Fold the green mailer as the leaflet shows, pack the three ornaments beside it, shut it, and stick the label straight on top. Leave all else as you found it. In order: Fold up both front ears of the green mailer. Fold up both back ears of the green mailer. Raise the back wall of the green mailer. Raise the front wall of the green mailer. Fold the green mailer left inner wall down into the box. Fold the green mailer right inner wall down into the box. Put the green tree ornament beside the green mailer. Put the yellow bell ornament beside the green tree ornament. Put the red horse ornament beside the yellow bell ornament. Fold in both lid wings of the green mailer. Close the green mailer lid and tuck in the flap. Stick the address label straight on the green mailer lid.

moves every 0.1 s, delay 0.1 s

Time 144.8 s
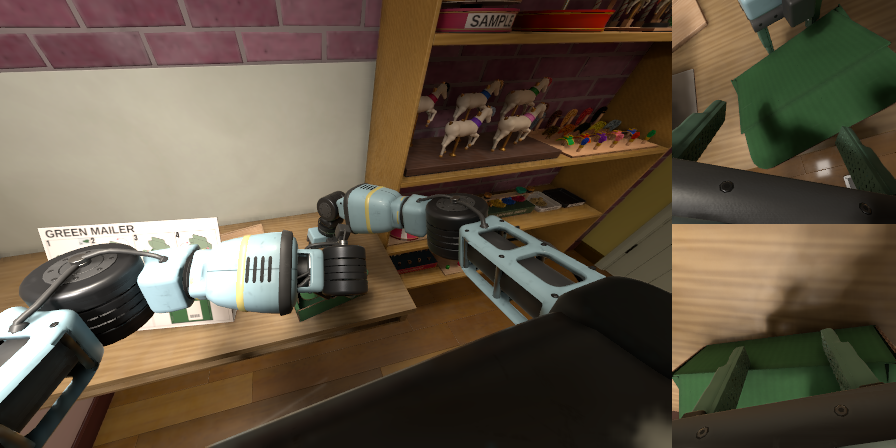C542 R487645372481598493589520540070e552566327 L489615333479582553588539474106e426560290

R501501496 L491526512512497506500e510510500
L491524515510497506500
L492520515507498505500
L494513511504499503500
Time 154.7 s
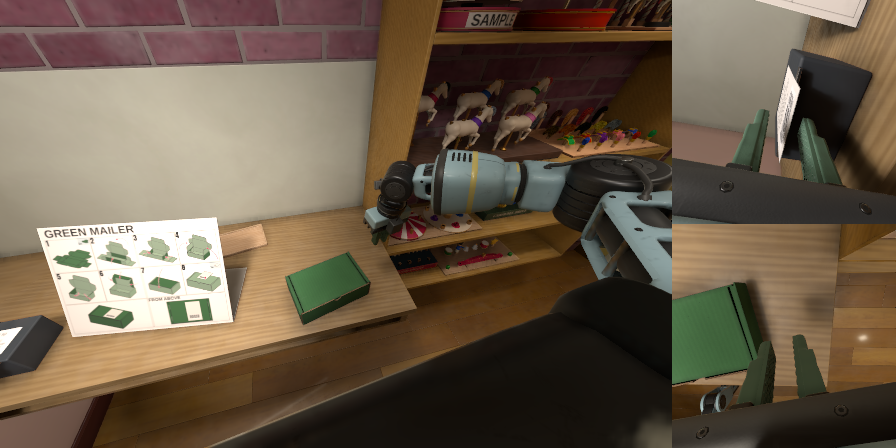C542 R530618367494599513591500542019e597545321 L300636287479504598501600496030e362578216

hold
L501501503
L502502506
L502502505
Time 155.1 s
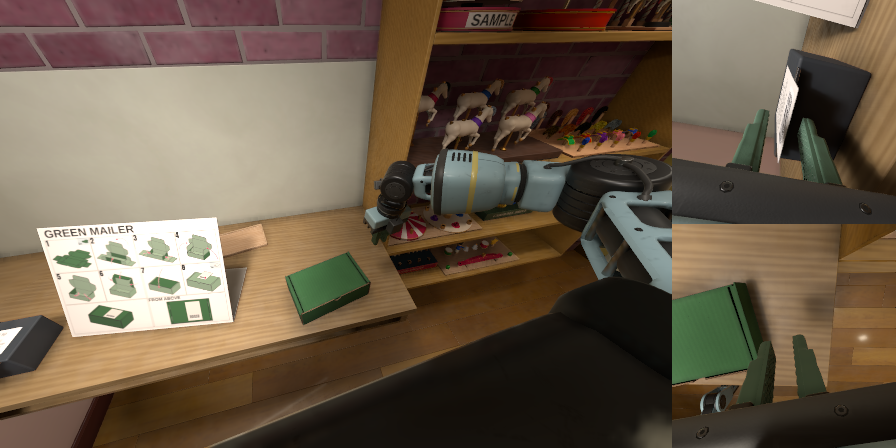C542 R530618367494599513591500542019e597545321 L300636288479504598501600496030e362579217

hold
L500500501
hold
L500500500501500500470
hold
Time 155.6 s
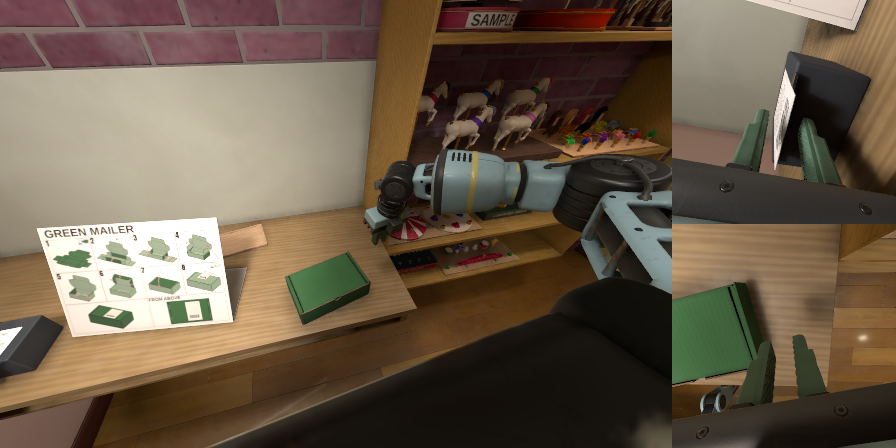C542 R530618367494599513591500542019e597545321 L301637289479504598501600496030e363579217

hold
hold
hold
hold
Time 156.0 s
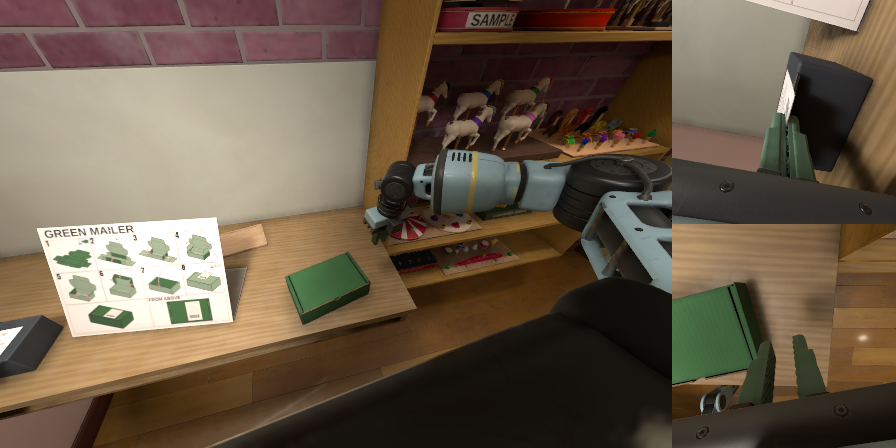C542 R530618367494599513591500542019e597545321 L301637289479502598501600498000e363580218

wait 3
L500500499
L500496498499500500500
L502486489
L505476479499500500500
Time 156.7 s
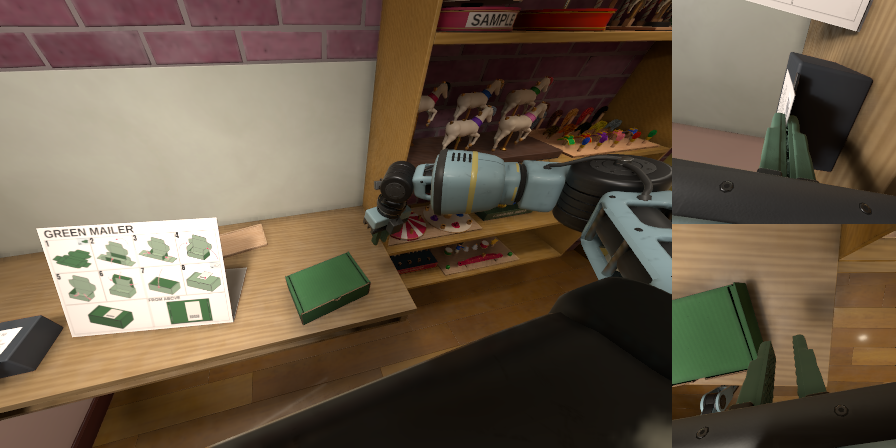C542 R530618367494599513591500542019e597545320 L301636289479503598501600497000e362579217

L515473474499501500500
L526475475
L537480482499502500500
L552487495499503500500
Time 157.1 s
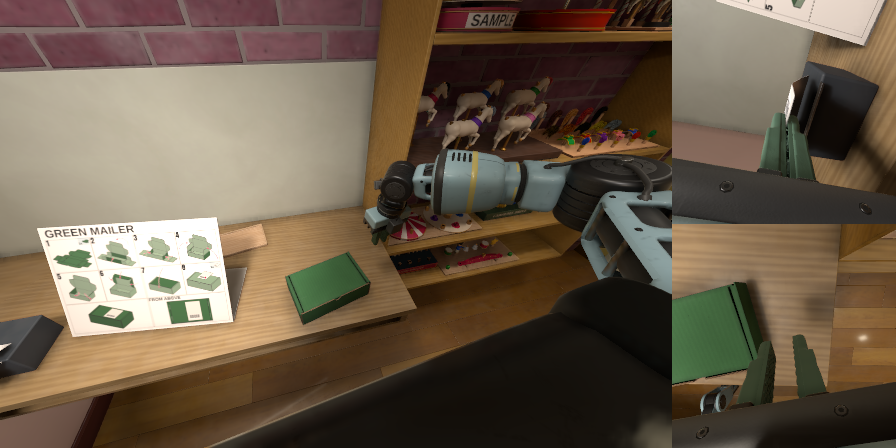C542 R530618367494599513591500542019e597545321 L307626279479504598501600496000e357562201

L563493506500504500500
L568496510501504500500
L568497511501504500500
L567497511500503500500
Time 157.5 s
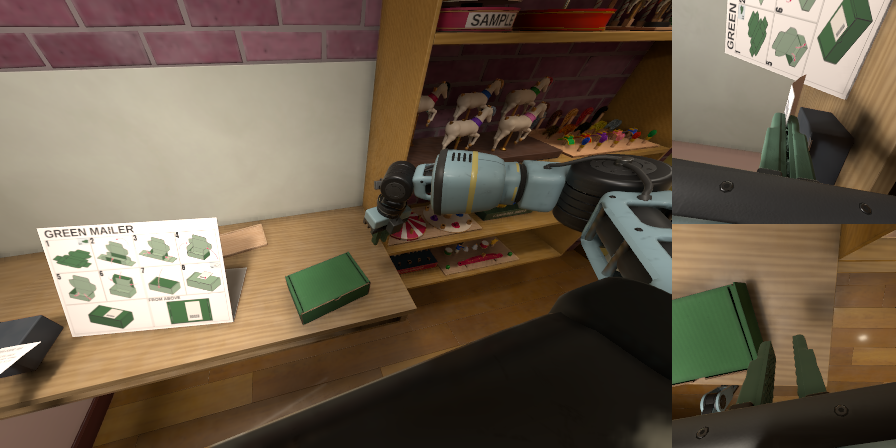C542 R530618367494599513591500542019e597545321 L332622280483505598501600495000e358554190

L563497510500503500500
L552498507500503500500
L536499505
L517499503
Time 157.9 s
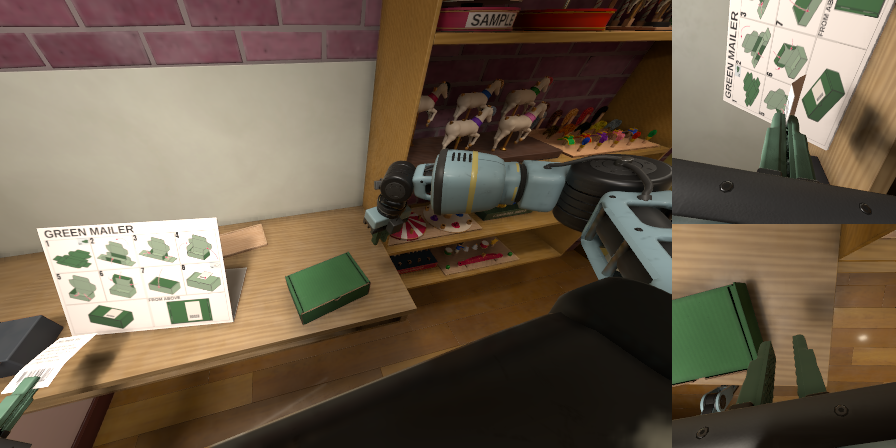C542 R530618367494599513591500542019e597545321 L359621284487505599500600495000e358553189

L504500501500501500500
L500500500
hold
B500499501
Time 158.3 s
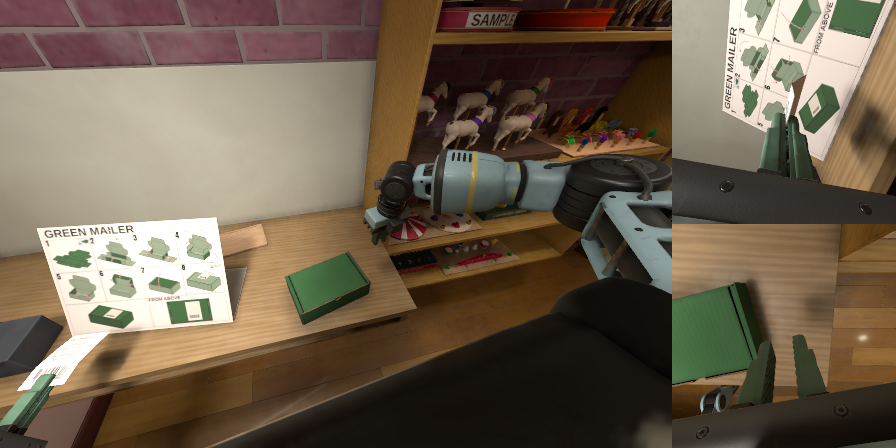C542 R530618367494599513591500542019e597545321 L363621284488505599500600495000e358554189

B498494503
B495486506
B492479509
R504500500500500500500 B490473512
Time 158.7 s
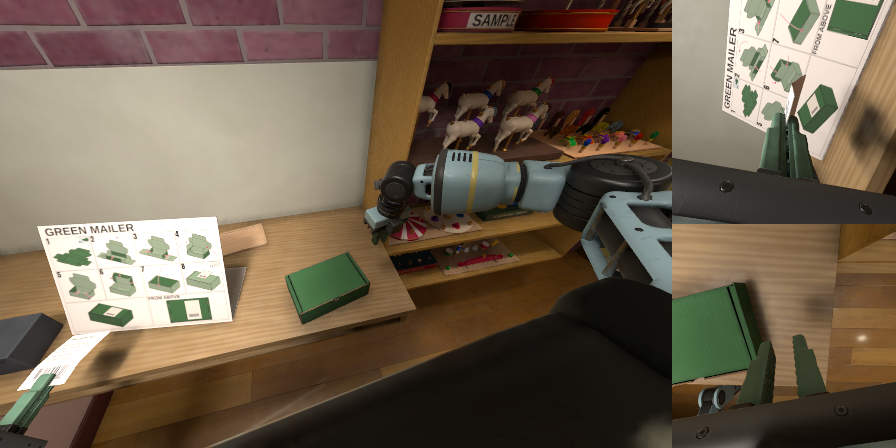C542 R531618367494599513591500542019e598545320 L364621284488505599501600495000e359554189

B489469513
B489468514
B489470513
B491474512
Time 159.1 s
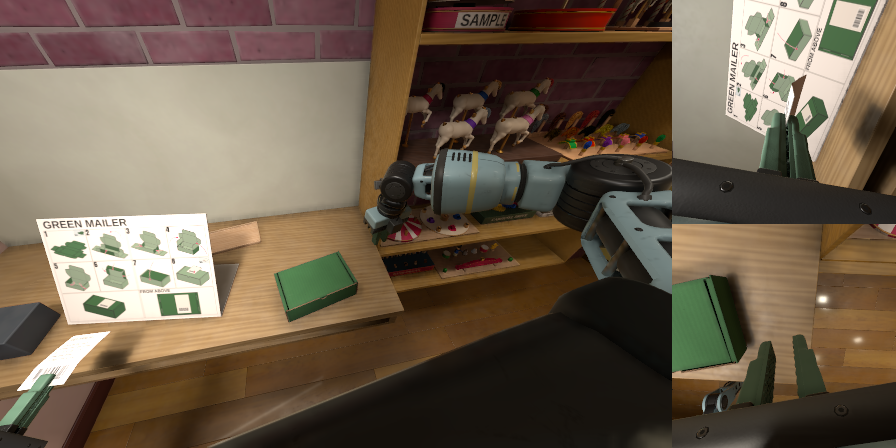C542 R530618367494599513591500542019e597545321 L363621284488505599500600495000e358554189

B493481509
R498500500 B495488506
hold
hold
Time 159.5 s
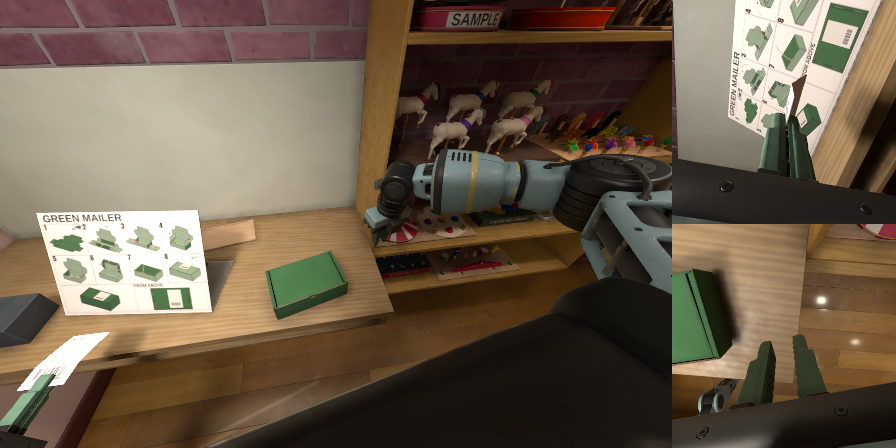C542 R530618367494599513591500542019e596545321 L363621284488505599500600495000e357554189

hold
hold
hold
L503499501
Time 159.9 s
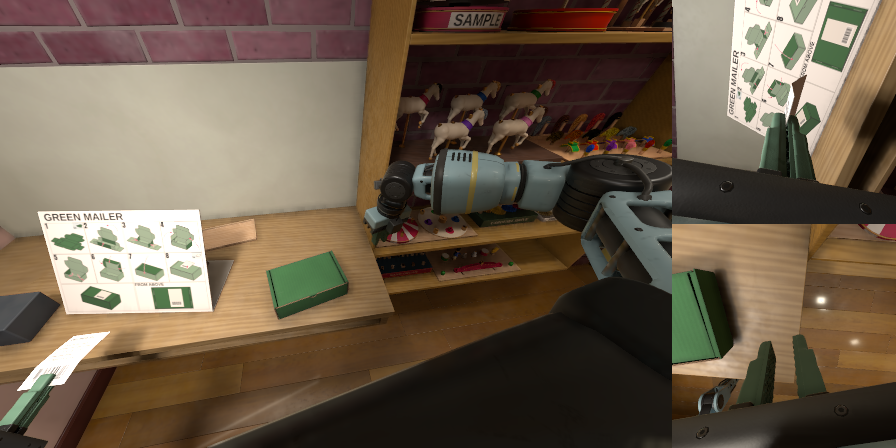C542 R530618367494599513591500542019e597545321 L363621284488505599500600495000e358554189

R498500500 L516500505
R496500500 L532500511
R495500500 L548500517500499500500
R496500500500501500500 L559500520
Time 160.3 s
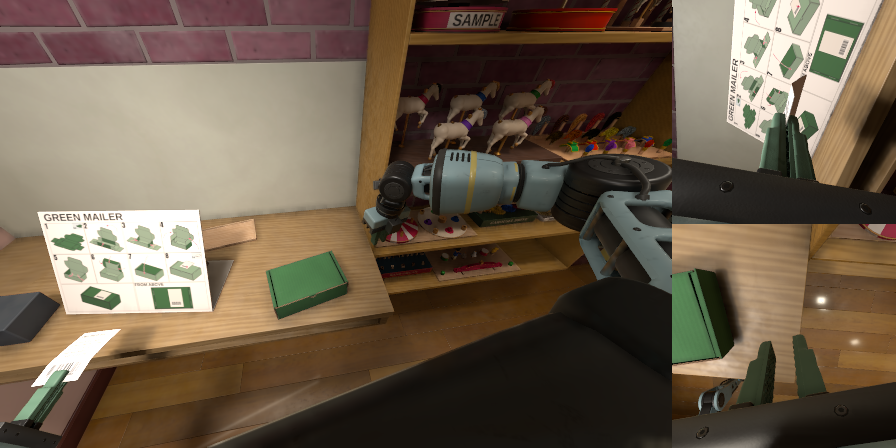C542 R530618367494599513591500542019e596545321 L370621287488505599500600495000e358556192

R495500500 L563500521
R494500500 L562499522499499500500e504530541
R493500500500501500500 L562499522e508533546
R492500500 L563499522e514537549
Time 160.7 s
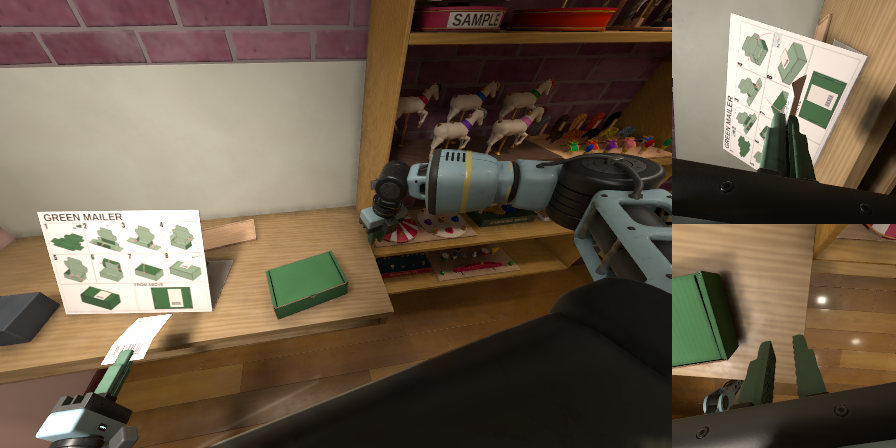C542 R527618367494599513591500542019e594545322 L396621296486506599501600494000e358567206

R492500500 L562501523500499500500e522541551
R491499500500501500500 L561501526500497500500e530542553
R491499500 L559501529500496500500e538541553
R492501500 L558502531500496500500e544538551
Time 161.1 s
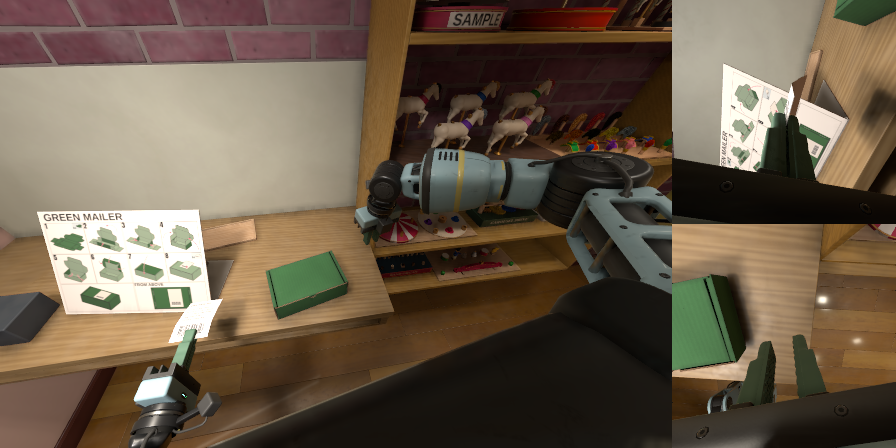C542 R524617367495599513592500540019e592545323 L423621306484506598501600494000e367584228

R493501500500501500500 L556503533500495500500e550534548
R493500500 L555503535500494500500e556529544
R493500500 L554503537500493500500e560524540
R494500500 L554503537500493499500e563519536
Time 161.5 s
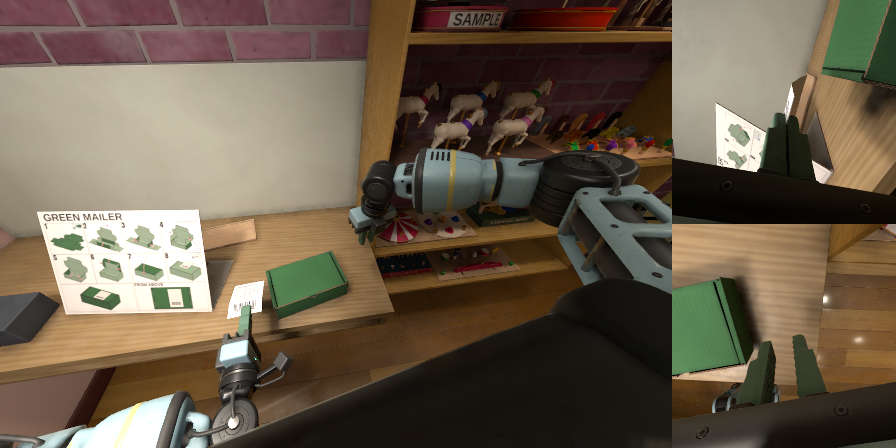C542 R520617367495599513592500539019e589545324 L448622320476506597501600494000e389600249

R495500500500501500500 L554504537500494499500e565514531
R496499500 L552503536500494500500e565508526
R496500500 L543502530500495500500e557503519
R496500500 L533502522500496500500e545500512
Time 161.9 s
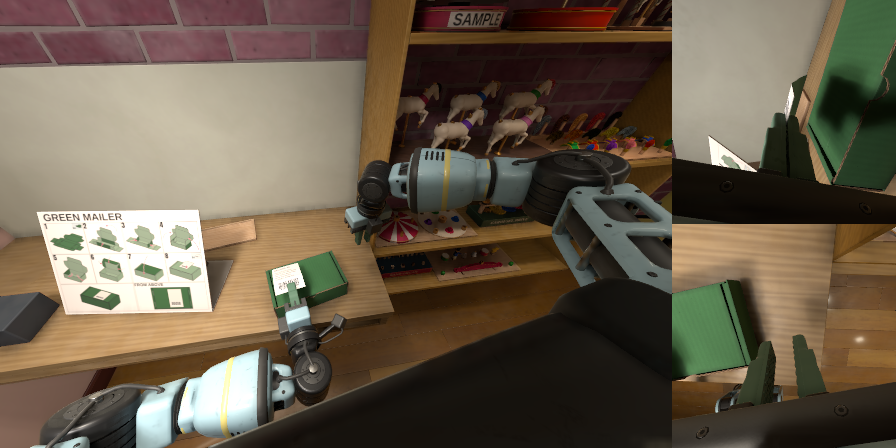C542 R518617367495599513592500538019e587545325 L471624336466506594502600494000e418606263

L518501512
hold
hold
hold
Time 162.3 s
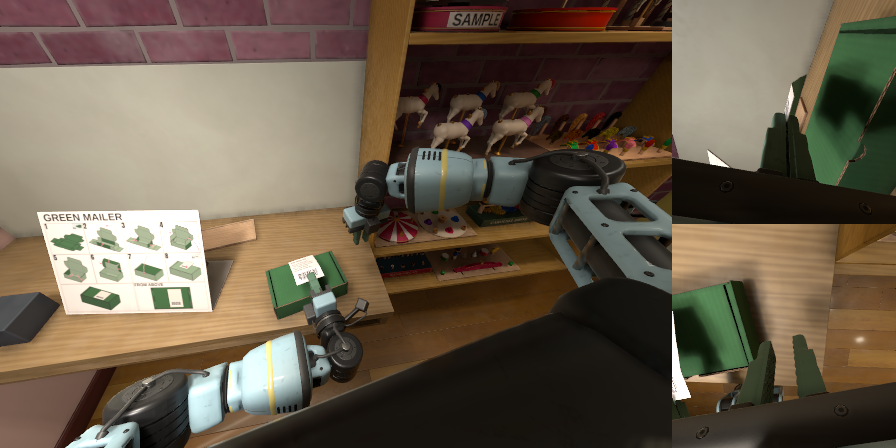C542 R517617367495599513592500538019e586545325 L480625342462506592502600494000e430606266

R485505498499500500500 L500503502
R469511496497500499500 L499506503
R453516494496500498500 L498508503
R444518494496500498500e444511509 L497509504
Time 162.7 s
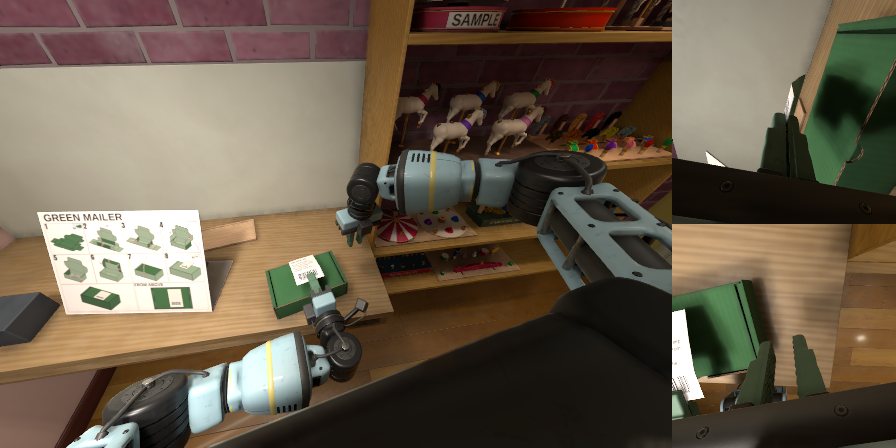C542 R510620366495599511592500538019e579547327 L480626343462506592502600494000e430606266

R441520493496500498500e437513505 L498509504499501499500
R442519493495500498500e436515499 L498509503
R446517494496500499500e439516493 L498508503
R454517495497500499500e446516489 L499510503
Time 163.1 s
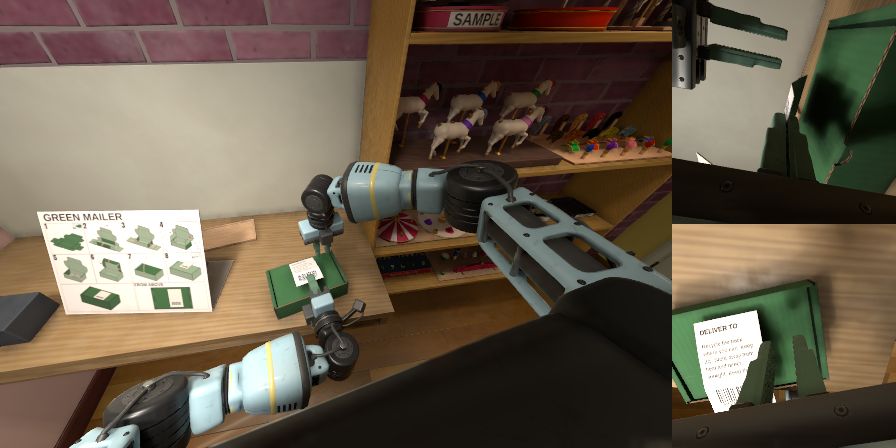C542 R486628364499600503592500538019e553553329 L479630345463507593503600493000e430607265

R472516497498500499500 L500511502496501499500
R490517499 L501513499492501497500
R499516501 L501511498491500496500
R500517500 L501509498492500497500
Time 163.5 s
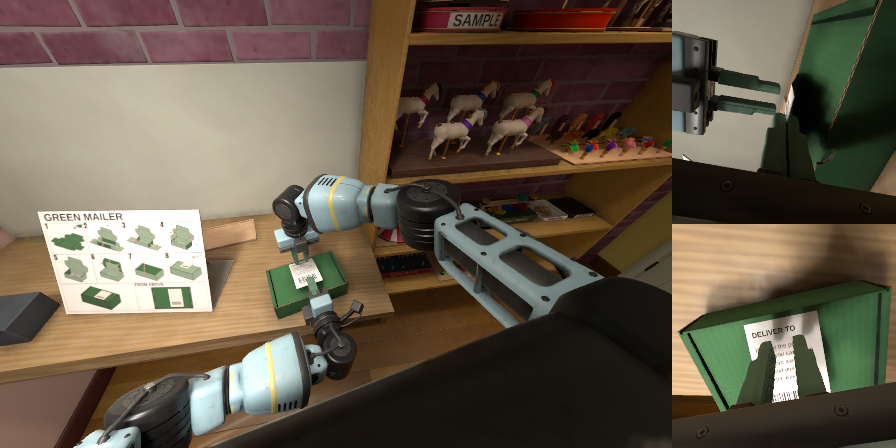C542 R473635362500600500593500538019e537559326 L479635345464513592505599488000e431607264

R500517500 L500506499
R500516500
R500511501
hold
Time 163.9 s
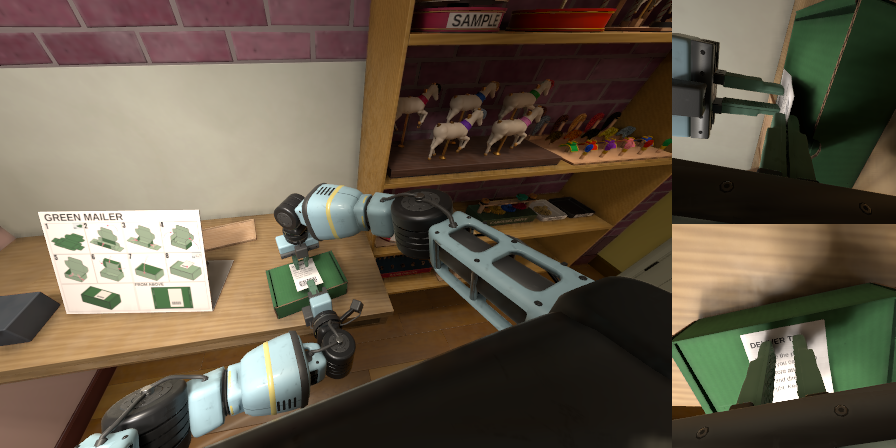C542 R472641363500600500592500538018e535563325 L478637345465521591508598481000e430608264

hold
hold
L500499500500500500513
hold
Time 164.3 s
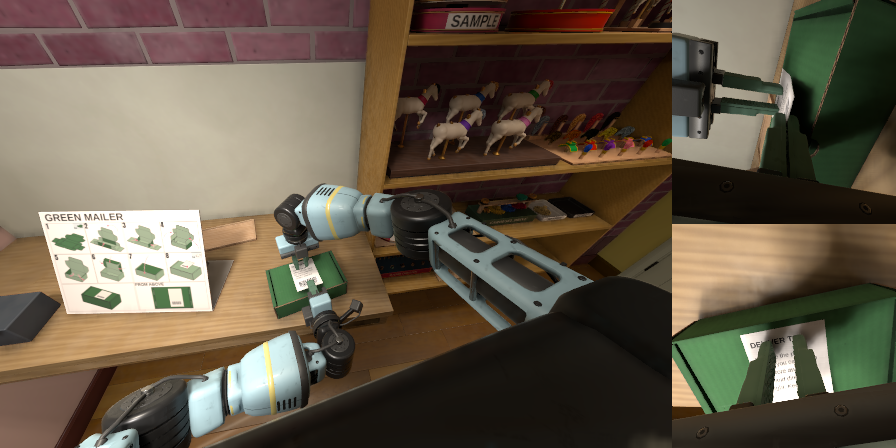C542 R472641363500600500592500538018e535563325 L478638346465521591508598481000e430608264

hold
hold
L500500500
L501498496
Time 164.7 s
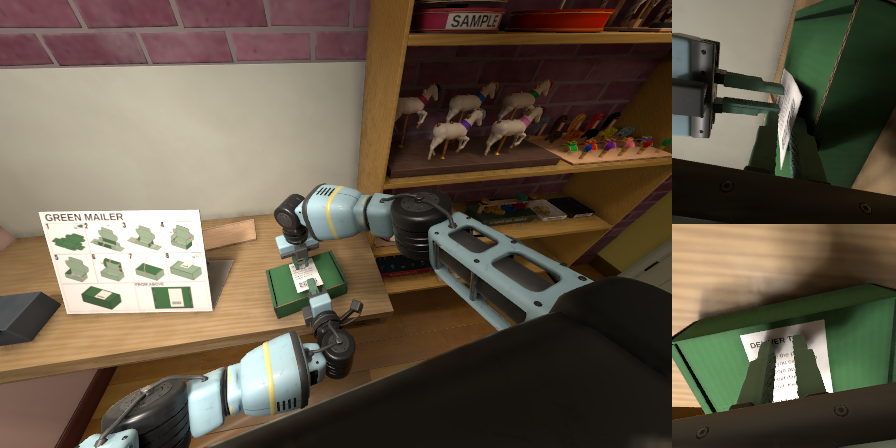C542 R472641363500600501593500538018e535563325 L478637345465521591508598481013e430608265

L502496490
R500509500 L495491484500499500500
R501506500 L484486479e476500495
R501501500 L463482479e456495492
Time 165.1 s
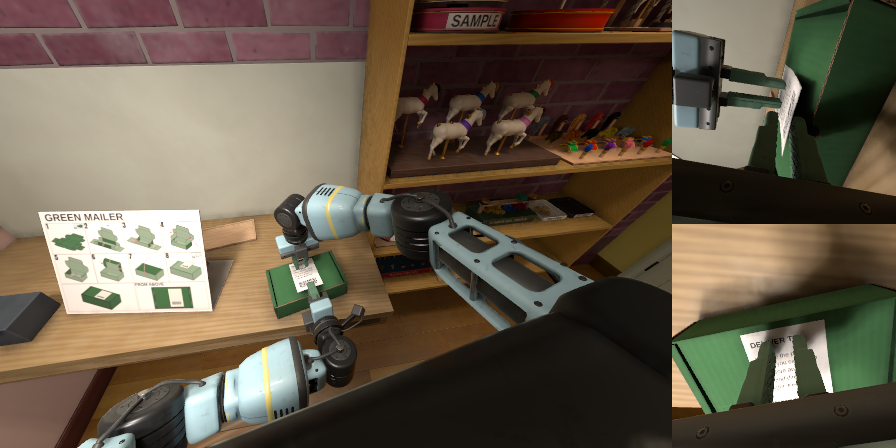C542 R472641363500600501592500538018e535563325 L478635340464521591508598481013e428609263

R501496499 L444479481500500500500e441490487
R503492494 L435476483e435484482
R505491489 L436477485e438480479
R508496484 L445480492e449479481
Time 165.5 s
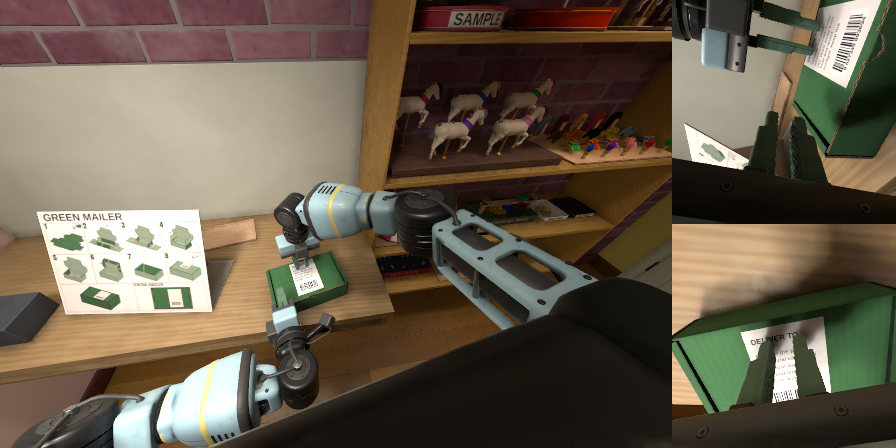C542 R473639361500600500592500538019e537561325 L458626331465521591508598480013e405605257

R509500482 L457485498
R506501488 L476491500
L492498500
R500501499
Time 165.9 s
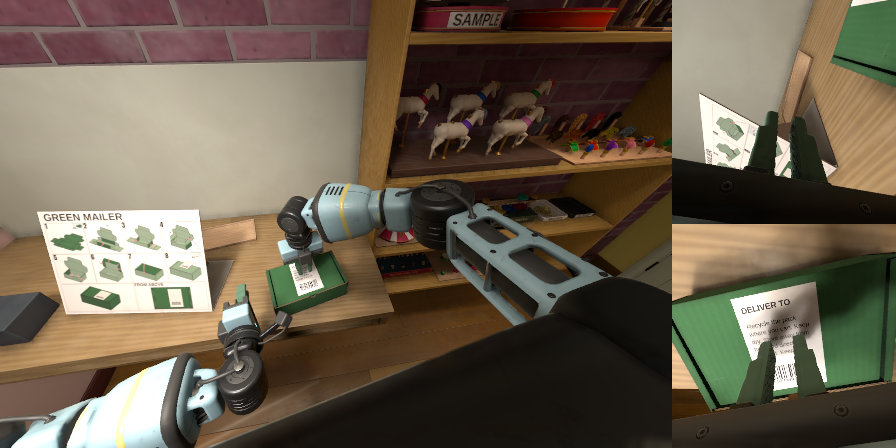C542 R475638355500600501592500538019e544560327 L440619329465521591508598481013e388598250

hold
hold
hold
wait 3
R501509497e500501500 L500501500
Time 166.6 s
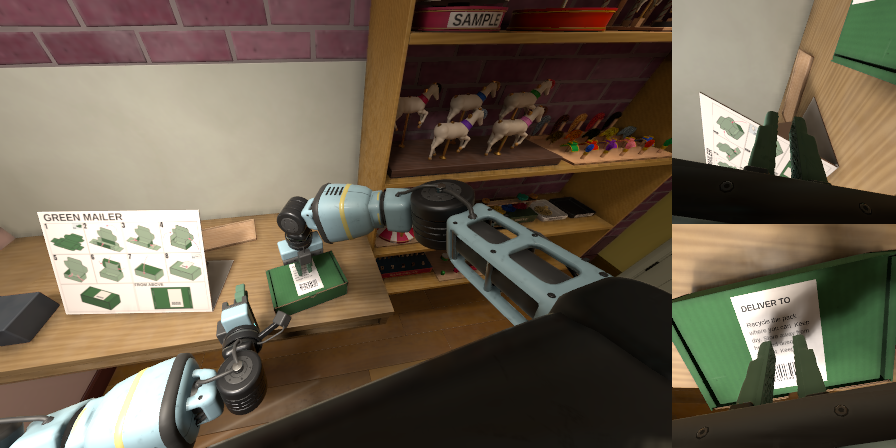C542 R475638355500600500592500538019e543560327 L439619329464521591508598481013e388598250

R502515495e500505499
R501514496e500507499
R501510499e499505498
hold
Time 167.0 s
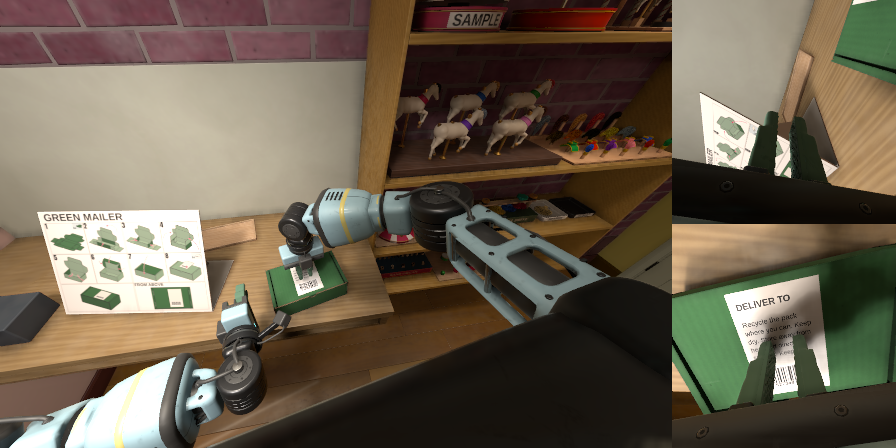C542 R476641354500600501593500538019e543561327 L439619329464521591508598481013e388598251

R501509499
R502500497
R503491494
R507490485
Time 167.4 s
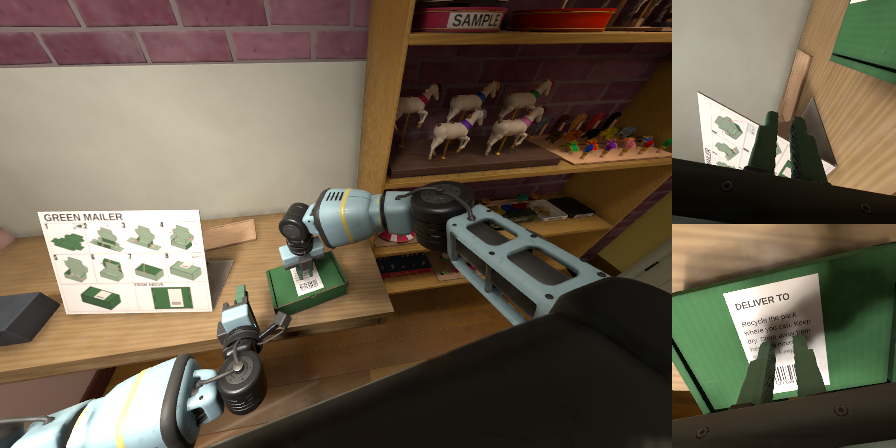C542 R476641353500600500592500538019e544560327 L439620329464521591508598480013e389598250

R510495477
R509508479
R504514489
R501514496
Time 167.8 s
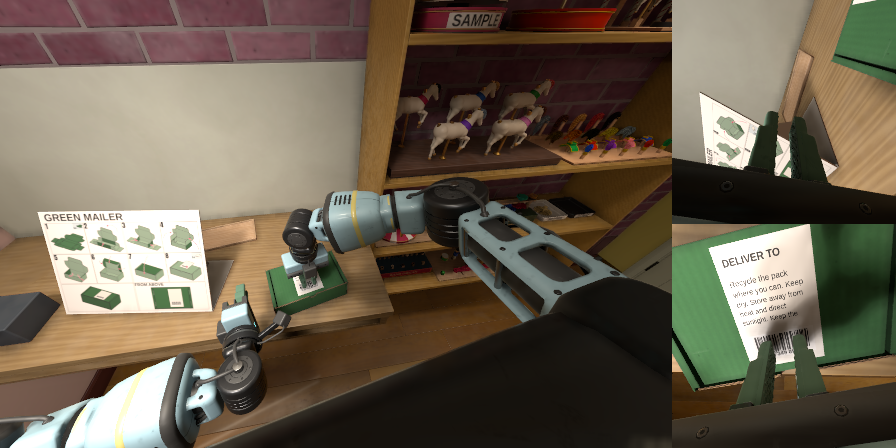C542 R479641346500600501592500538019e549559328 L439620329464521591508598481013e388598251

R500510499e498502500 L500501500
hold
R500510499499500500500
hold
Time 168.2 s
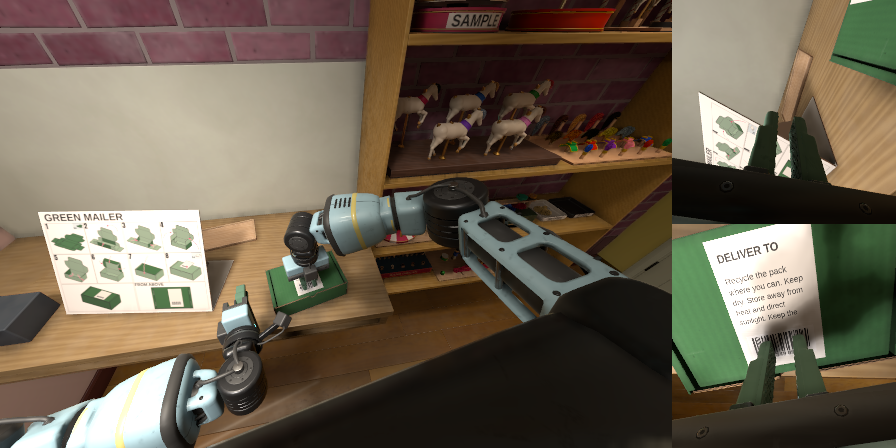C542 R479641346500600501593500538019e549559329 L439620329464521591508598481013e388598251

hold
hold
R500496499499500500540 L499500502500500500540
R503481500499500500540 L499500502500500500540
R516467505499500500540 L500498501500500500540
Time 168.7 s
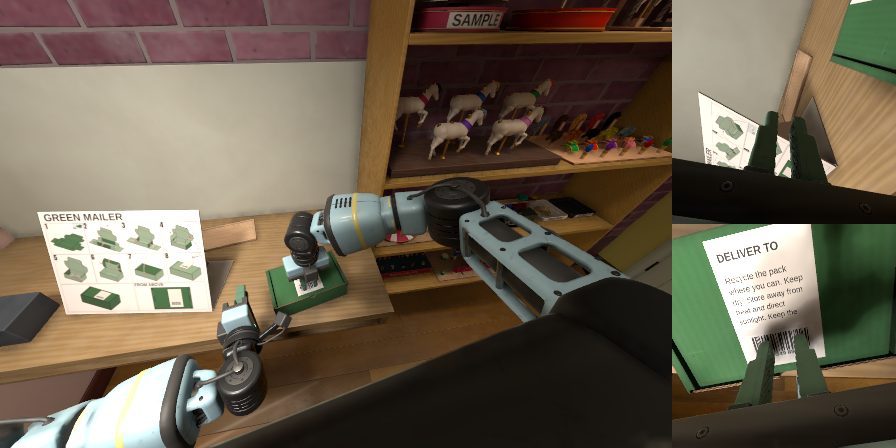C542 R480641344500600501592500538028e550559328 L439620328464521591508598480016e388598250

R532464509499500500527 L501498499500500500540
R546472512e543479501
R553480515
R554483516
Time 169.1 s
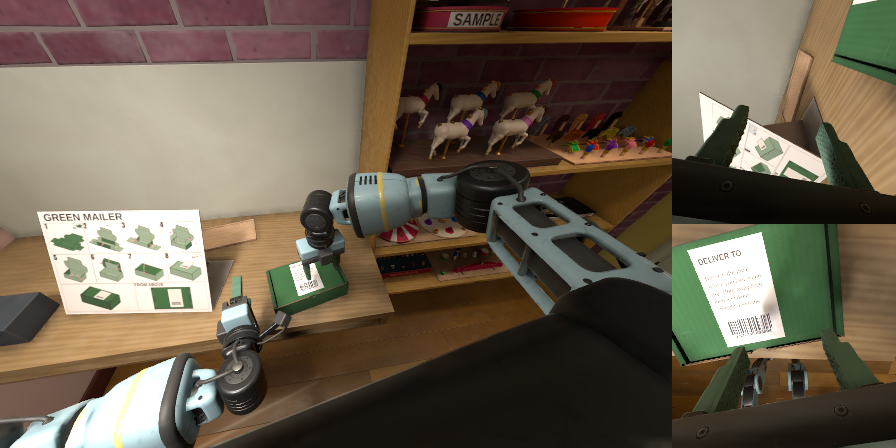C542 R492627348499600500592501538070e564551330 L440619329464521591508598481070e388598250

R552485514500500499500
R543487511
R532490509e526492492
R517495506e513494496 L499501500
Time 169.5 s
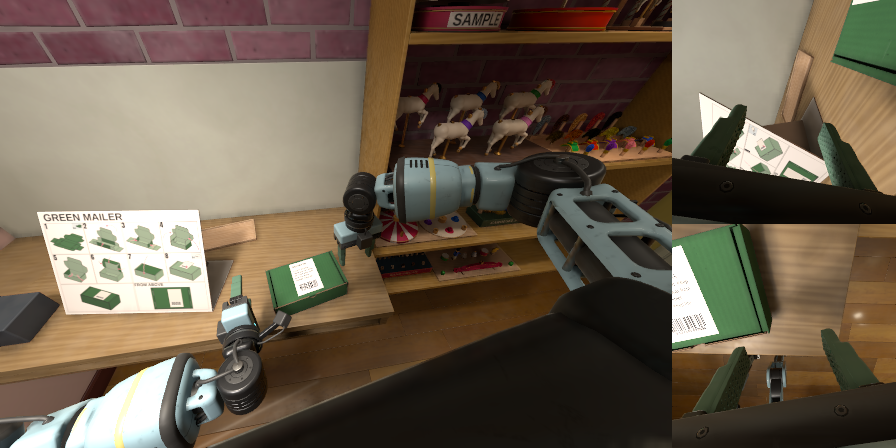C542 R514620354500600500592500538070e583547326 L439619329464521591508598481070e388598250

R506499502
hold
hold
hold
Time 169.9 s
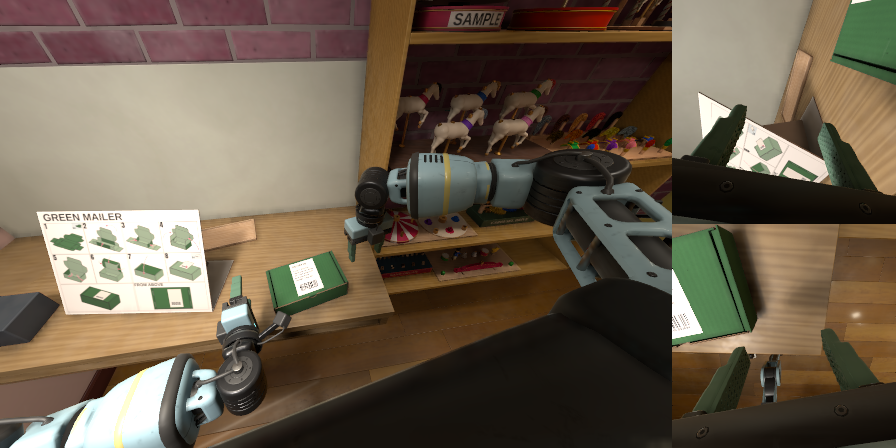C542 R519619355500600500592500538070e587545325 L439619328464521591508598480070e388598250

hold
hold
R500502500
hold
hold
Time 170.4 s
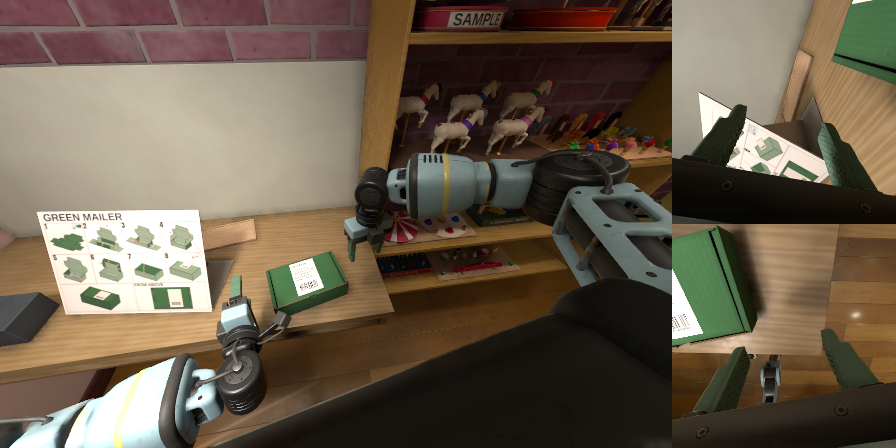C542 R519619355500600500593500538070e587545325 L439619329464521591508598480070e388598250

hold
hold
hold
hold
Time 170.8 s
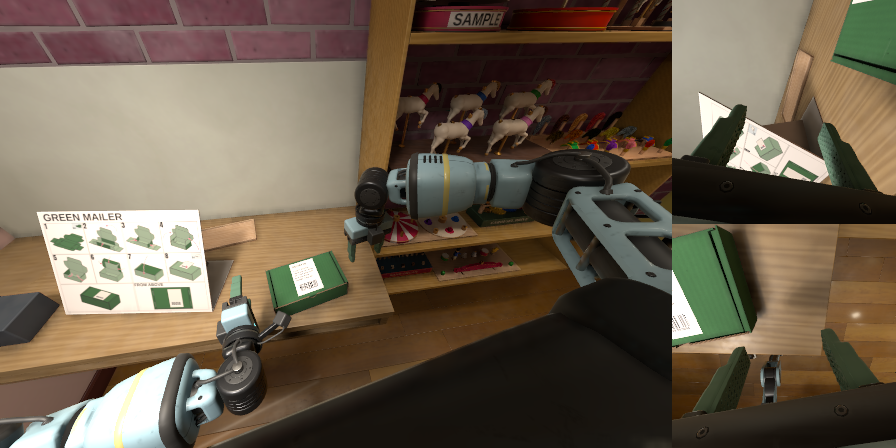C542 R519619355500600500593500538070e587545325 L439619329464521591508598480070e388598250

hold
hold
hold
hold
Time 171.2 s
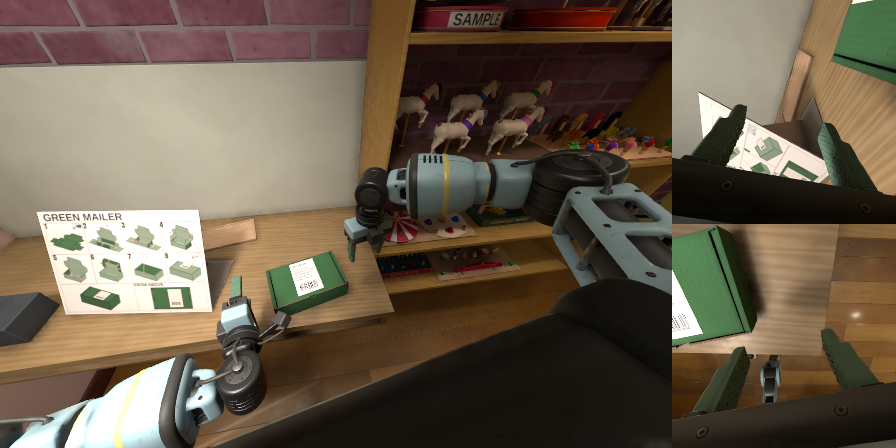C542 R519619355500600500593500538070e587545325 L439619329464521591508598480070e388598250

done
